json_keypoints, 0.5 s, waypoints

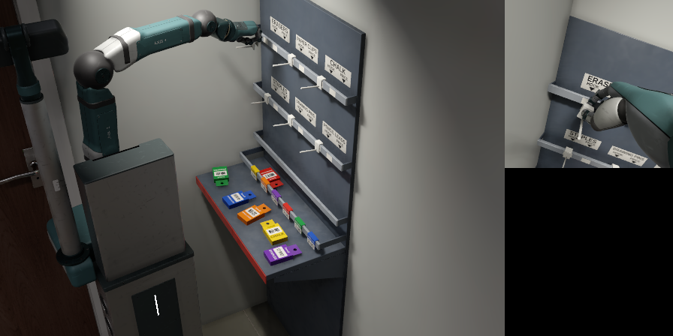R 194 -539 517, 37 -37 -85, -22 -93 31, 0, tips 22 56 117, 21 81 125, 6 43 74. Base. Camera -1371 350 1287, 72 -40 -57, -51 -86 -3
{"arm": {"points": [150.0, -493.9, 619.4, 196.5, -529.2, 514.1, 192.2, -547.8, 520.4], "thumb": [22.1, 56.2, 117.5], "index": [21.5, 81.0, 125.3], "middle": [6.2, 43.5, 74.3]}, "base": [0.0, 0.0, 0.000]}

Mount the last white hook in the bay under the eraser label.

{"arm": {"points": [151.5, -520.3, 658.1, 198.6, -555.8, 553.1, 194.1, -574.3, 559.2], "thumb": [22.3, 60.5, 114.9], "index": [21.3, 76.4, 125.1], "middle": [6.2, 43.5, 74.2]}, "base": [0.2, 0.0, 0.000]}
